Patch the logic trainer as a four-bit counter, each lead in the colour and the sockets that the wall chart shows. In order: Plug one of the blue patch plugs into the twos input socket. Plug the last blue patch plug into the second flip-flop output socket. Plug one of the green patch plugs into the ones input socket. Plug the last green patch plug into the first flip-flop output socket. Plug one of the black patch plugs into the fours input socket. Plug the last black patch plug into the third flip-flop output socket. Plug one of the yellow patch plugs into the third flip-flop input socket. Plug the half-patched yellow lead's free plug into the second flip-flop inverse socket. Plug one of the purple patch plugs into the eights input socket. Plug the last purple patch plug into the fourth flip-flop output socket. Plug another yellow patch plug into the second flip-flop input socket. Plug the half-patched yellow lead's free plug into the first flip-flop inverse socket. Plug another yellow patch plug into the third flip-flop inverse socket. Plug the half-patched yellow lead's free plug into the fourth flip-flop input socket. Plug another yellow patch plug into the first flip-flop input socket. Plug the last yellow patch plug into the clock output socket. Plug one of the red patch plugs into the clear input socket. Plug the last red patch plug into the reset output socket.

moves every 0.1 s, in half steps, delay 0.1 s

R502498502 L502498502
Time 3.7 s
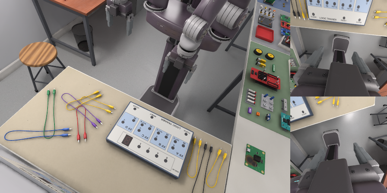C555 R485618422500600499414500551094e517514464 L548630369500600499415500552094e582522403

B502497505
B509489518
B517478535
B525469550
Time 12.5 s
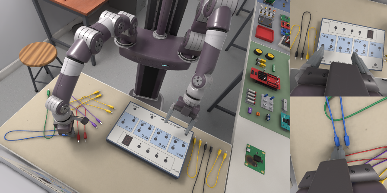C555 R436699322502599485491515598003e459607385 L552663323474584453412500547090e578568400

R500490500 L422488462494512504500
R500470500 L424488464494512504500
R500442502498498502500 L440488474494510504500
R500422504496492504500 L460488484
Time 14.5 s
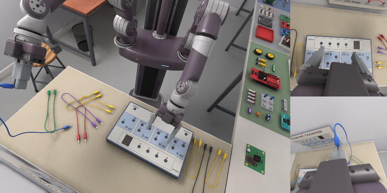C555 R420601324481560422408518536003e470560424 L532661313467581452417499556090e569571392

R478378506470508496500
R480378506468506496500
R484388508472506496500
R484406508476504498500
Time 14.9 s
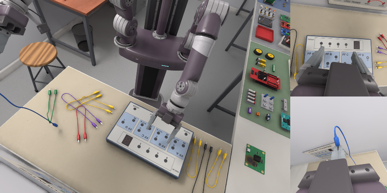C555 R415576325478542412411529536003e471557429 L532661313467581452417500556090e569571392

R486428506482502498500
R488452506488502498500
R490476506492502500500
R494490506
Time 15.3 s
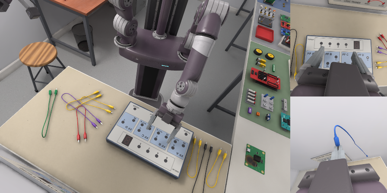C555 R412563326477533408412534534003e470557430 L532661313467581452417500556090e569571392

R494498506
R494498506
R494498506
R494498506
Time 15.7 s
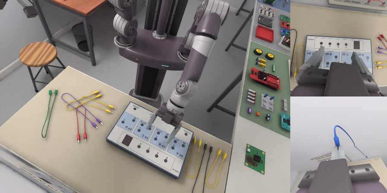C555 R410562327477531408412534533003e469557430 L532661313467581452417500556090e569571392

hold
R500498504
hold
hold
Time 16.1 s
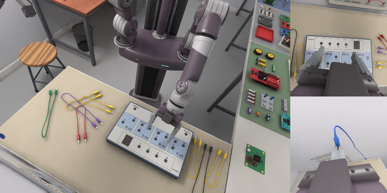C555 R409562327477531408412534534003e469557430 L532661313467581452417500556090e569571392

hold
hold
hold
hold
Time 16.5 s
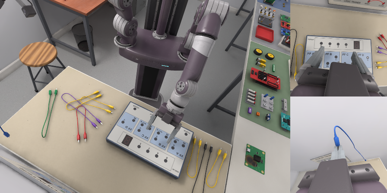C555 R409562327477531408412534534003e469557430 L532661313467581452417500556090e569571392

hold
hold
hold
hold
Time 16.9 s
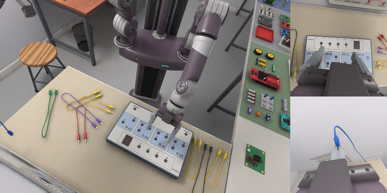C555 R409562327477531408412534534003e469557430 L532661313467581452417500556090e569571392

hold
hold
hold
hold
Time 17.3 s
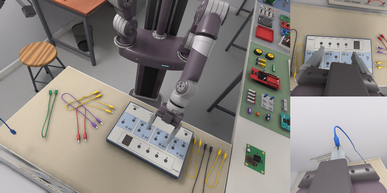C555 R409562327477531408412534534003e469557430 L532661313467581452417500556090e569571392

hold
hold
hold
hold
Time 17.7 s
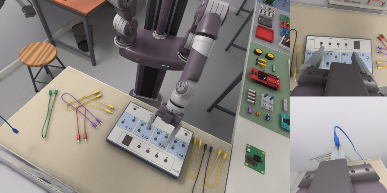C555 R409562327477531408412534534003e469557430 L532661313467581452417500556090e569571392

hold
hold
hold
hold
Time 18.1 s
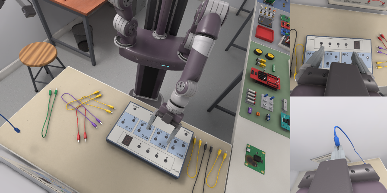C555 R409562327477531408412534534003e469557430 L532661313467581452417500556090e569571392

hold
hold
hold
hold
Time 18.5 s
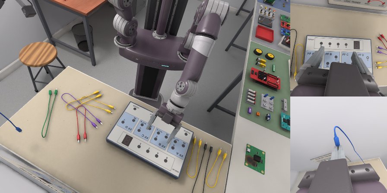C555 R409562327477531408412534534003e469557430 L532661313467581452417500556090e569571392

R514496500502496500500
R526496500502492498500 L504498502498500500500
R538494498502488498500
R548492496504482498500
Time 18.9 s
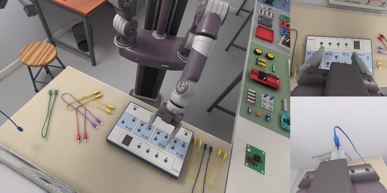C555 R411562327480532408412535532003e469557430 L532661313467581451417500556090e569571393

R554492494504480498500
R554494494504480496500
R558492494502478496500
R558492494500478496500
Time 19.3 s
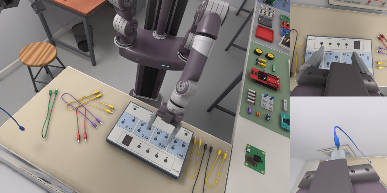C555 R424561325495536407408536519003e470557430 L532661313467581451417500556090e570571393

R564492494500480498500
R576492494500480496500
R590492492498478496500
R598490490498478498500
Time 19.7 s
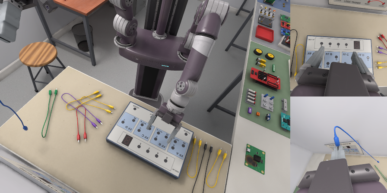C555 R438560323510536407408538505003e472556430 L532661313467581451417500556090e570571393

R602492488498480498500
R604490488496480496500
R604490490494480496500
R604490490494480496500
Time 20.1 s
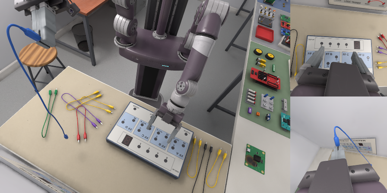C555 R460558320524533409409540490003e478555432 L532661313467581451417500556090e570571393

R604490490492480496500
R604490488492480496500
R604492488492480496500
R602490490490480496500
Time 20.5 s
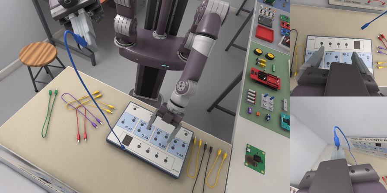C555 R483557318538527412413542475003e483554432 L532661313467581451417500556090e570571393

R602488490488482496500
R598490490490484496500
R588492492492486496500
R574494492494492496500
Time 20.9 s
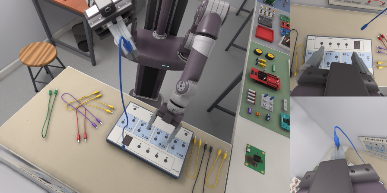C555 R502555315549521415417542463003e486554431 L532661313467581451417500556090e570571393

R562496494496496498500
R552498496
R548498496
R548498496
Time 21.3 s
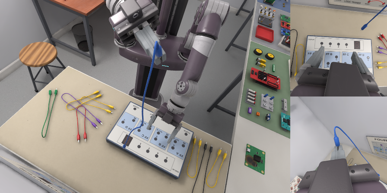C555 R517554313552518417419542458003e489555430 L532661313467581451417500556090e570571393

R548498496
R544496496
R534496498
R522498500
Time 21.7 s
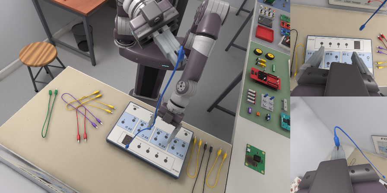C555 R526554312552518417419542458003e492555428 L532661313467581451417500556090e570571393

R510498502
hold
R500498504
hold
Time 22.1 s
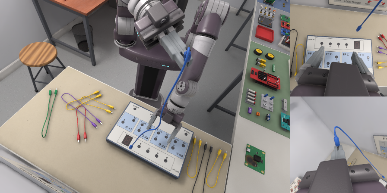C555 R529554312552517417419542458003e493555428 L532661313467581451417500556090e570571393

hold
hold
R498498502
hold
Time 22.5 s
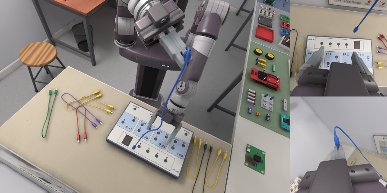C555 R529554312552517417419542458003e493555428 L532661313467581451417500556090e570571393

R498498504
hold
hold
hold
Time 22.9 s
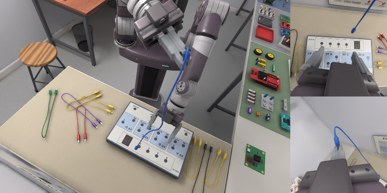C555 R528554312552517417419542458003e493555428 L532661313467581451417500556090e570571393

hold
hold
hold
hold
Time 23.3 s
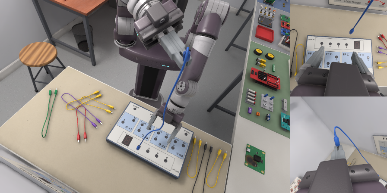C555 R529554312552517417419542458003e493555428 L532661313467581451417500556090e570571393

R500498502
hold
hold
hold
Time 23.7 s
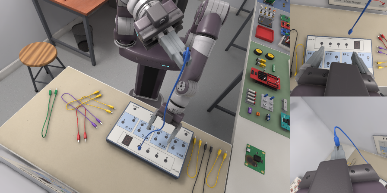C555 R529554312552517417419542458003e493555428 L532661313467581451417500556090e570571393

hold
hold
hold
hold
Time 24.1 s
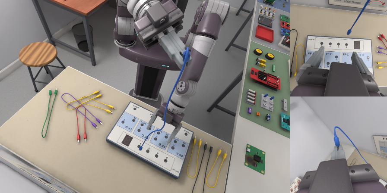C555 R529554312552517417419542458003e493555428 L532661313467581451417500556090e570571393

hold
hold
hold
hold
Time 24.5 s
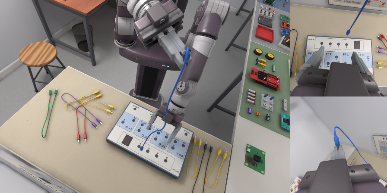C555 R529554312552517417419542458003e493555428 L532661313467581451417500556090e570571393

hold
hold
hold
hold
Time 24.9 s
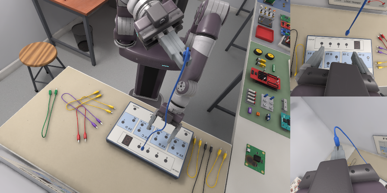C555 R528554312552517417419542458003e493555428 L532661313467581451417500556090e570571393

hold
hold
hold
hold
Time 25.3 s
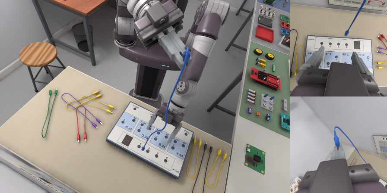C555 R528554312552517417419542458003e493555428 L532661313467581451417500556090e570571393

hold
hold
hold
hold
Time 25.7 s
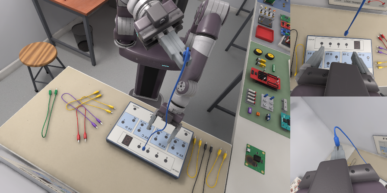C555 R528554312552517417419542458003e493555428 L532661313467581451417500556090e570571393

hold
hold
hold
hold
L498498500500500500460
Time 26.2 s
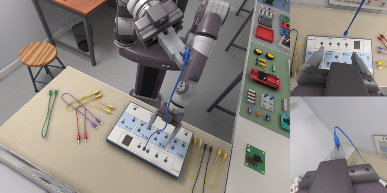C555 R529554312552517417419542458003e493555428 L532661313467581451417500556090e570571393

L486502492500500500460
L472508480498500500460
L458512468498500502474
L450512462498500502500
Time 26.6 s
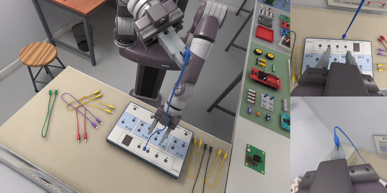C555 R529554312552517417419542458003e493555428 L528662309467580451417500556046e568573390

L454510462
R500498504 L462506464496500502500
L472500468
L480496474
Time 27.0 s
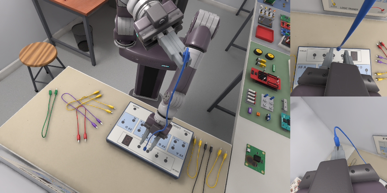C555 R528554312552517417419542458003e493555428 L519665301466579450417500556035e562578383

L488496484
hold
hold
hold
hold
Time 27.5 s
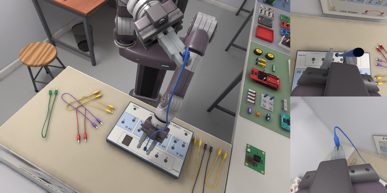C555 R528554312552517417419542458003e493555428 L517664298466579449417500556035e560580380

L500498502500500500466
hold
hold
hold
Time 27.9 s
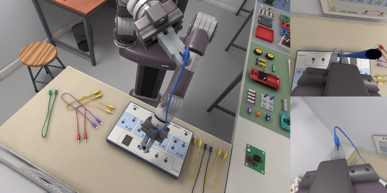C555 R528554312552517417419542458003e493555428 L517664298466579450417500556012e560580380

R500500502 L504498504
R498514500 L514502510
R496532494 L524510514
R494554488 L532518518498498502500
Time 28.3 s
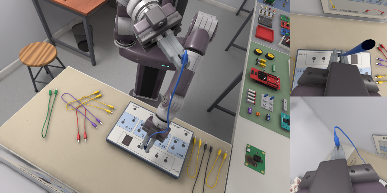C555 R528556311553517417420542458003e493555428 L518665299466579449417500556012e561580381

R490572484e498510482 L534524520
R490576484e498510480 L524526516498500500500
R490574484 L512530510
R492560486 L504532506
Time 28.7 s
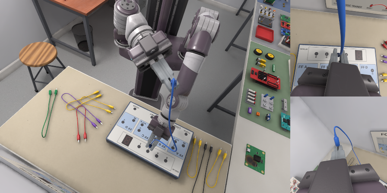C555 R526572307553517417420542458003e492557425 L524671302465578448417500556012e564582383

R494538492 L502526502
R496518500 L502514502
hold
R502498504 L500498504
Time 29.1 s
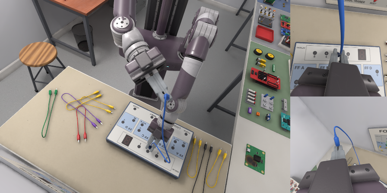C555 R525580305553517417420542458003e492560422 L525676302465578448417500556012e564587383

hold
hold
hold
hold
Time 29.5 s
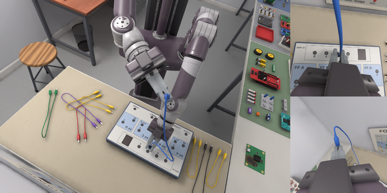C555 R525579305553517417420542458003e492560422 L525676302465578448417500556012e564587383

hold
hold
hold
L498506502
L498514500
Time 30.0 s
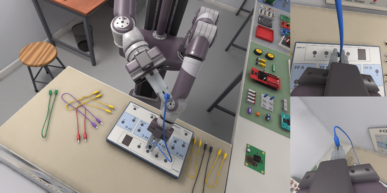C555 R525579305553517417420542458003e492560422 L525676302465578448417500556012e564587383

L496514496
L496508494
L494504494
L496506494
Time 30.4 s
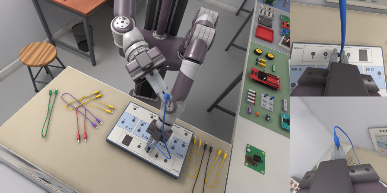C555 R525579305553517417419542458003e492560422 L524679301465578448417500556012e563590382

L498510498
L502516504
L502518504
hold
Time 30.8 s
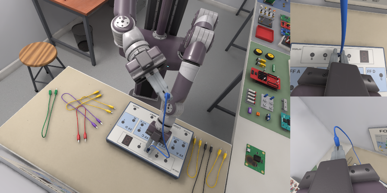C555 R525579305553517417419542458003e492560422 L523680300465578448417500556012e563592381

hold
L500516502
L500524500
L500528500
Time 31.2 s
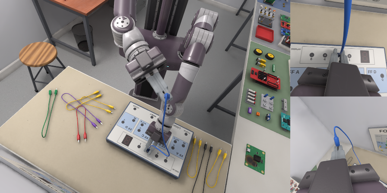C555 R525579306553517417420542458003e492560422 L523681300465578448417500556012e563593381

L500528498
hold
hold
hold
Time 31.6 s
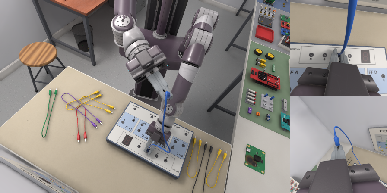C555 R525579306553517417419542458003e492560421 L523682301465577447417500556011e563594381

hold
hold
L502528502
L502530504
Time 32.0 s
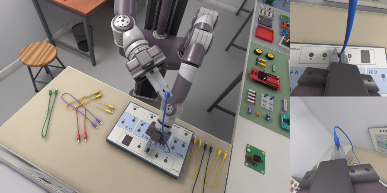C555 R525579306553517417419542458003e492560421 L523682301465577447417500556011e563594381

L502526504
L504522506
hold
hold
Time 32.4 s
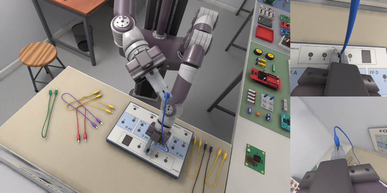C555 R525579306553517417420542458003e492560421 L523683301464577447417500556011e564596381

hold
L502510504
L502500504
L502498504
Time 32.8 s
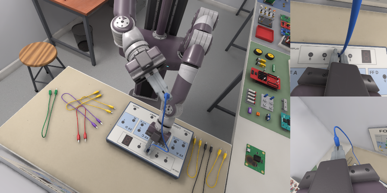C555 R525579305553517417420542458003e492560421 L523683301465577447417500556011e563595381

hold
L502498504500500500500
hold
hold
